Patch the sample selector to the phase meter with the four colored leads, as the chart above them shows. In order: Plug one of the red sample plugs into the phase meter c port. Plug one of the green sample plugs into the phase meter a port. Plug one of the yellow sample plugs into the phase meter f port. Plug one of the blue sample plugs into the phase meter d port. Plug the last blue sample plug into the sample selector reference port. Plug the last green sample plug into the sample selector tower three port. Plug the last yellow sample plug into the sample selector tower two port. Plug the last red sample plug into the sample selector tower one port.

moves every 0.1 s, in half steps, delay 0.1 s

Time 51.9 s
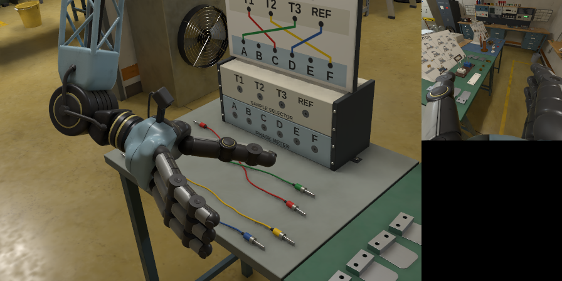C532 R496605382582530451449500414152t500408676i530590678m500590678r470590678e454478458

hold
Ri500503499r500503499
Ri500513494r500513494
Ri500520490r500520490
Ri500528482r500528482
Ri500522485r500522485
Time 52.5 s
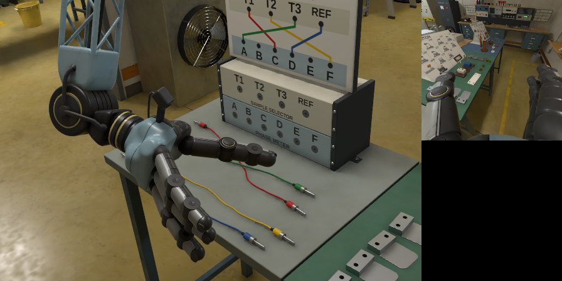C532 R496605382582530451448500414152t500408676i530609669m500590678r470609669e454478458

Ri500515489r500515489
Ri500507494r500507494
hold
Ri500501499r500501499
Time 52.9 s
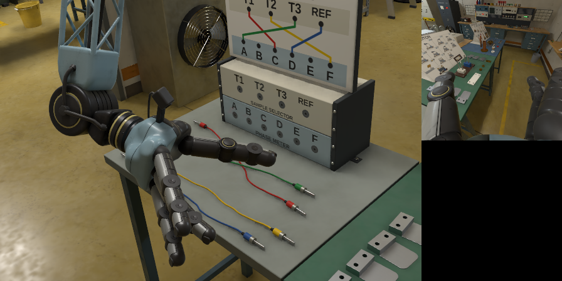C532 R496605382582530451448500414152t500407676i530622660m500590678r470622660e454478458

R500500502t500504500m500497500
R501500506t500507500m500493500
R503500506t500510500m500490500
Rt500511500m500489500
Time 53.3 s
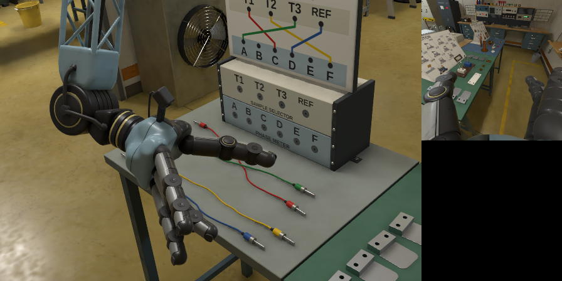C532 R496605383582530451448500414146t500414676i530623659m500583679r470623659e454478459

Rt500510499m500490499
Rt500508499m500490499
Rt500506499m500490499
Rt500506500m500489500
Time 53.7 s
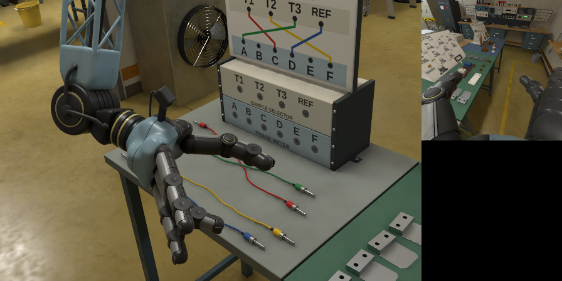C532 R496605383582530451449500414122t500425676i530623659m500570678r470623659e454478459

R500500502t500507500m500489500
R501502506498498502500t500508500m500488500
R507502513496494504500t500509500m500488500
R512504521495490506500t500509500m500488500
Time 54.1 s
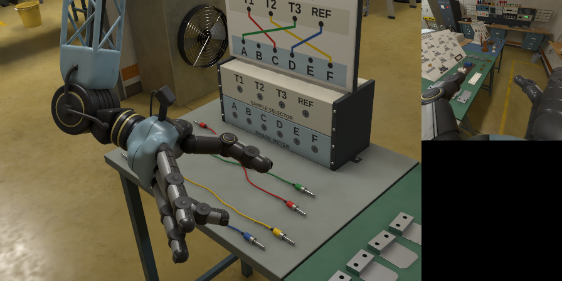C532 R497606384582530452450498413101t500432676i530623659m500556678r470623659e454478460

R513506529493488509500t500509500m500488498
R516506538491484511500t500509500m500488492
R520506546489480511500t500509500m500489488e494496524
R521508554485478513500t500509500m500490485e493496527
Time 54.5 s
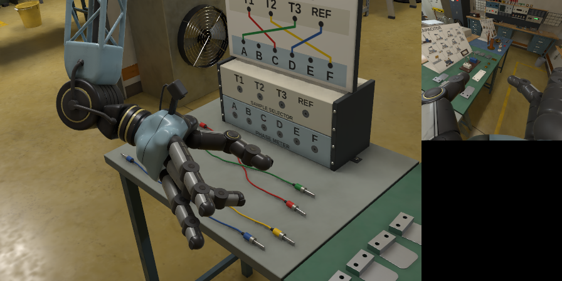C532 R501607392585533460461488408075t500442676i530623659m500540671r470623659e453477465

R523510558483476514500t500509500m500490490e491496533
R524512569482472516500t500510496m500490494e488496537
R523512575478468518500t500511491m500490498e486496539
R522512583476464518500t500511486m500494499
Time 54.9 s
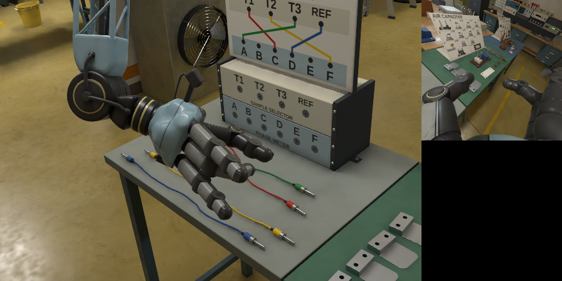C532 R506610407588539472483471406052t500454673i530623659m500529660r470623659e450477473

R520514588474462518500t500511485m500495500
R517514594472458517500t500510489m500496500e479494550
R513514600468456519500t500509494m500497500e475492548
R508514601466452517500t500507499e475492548
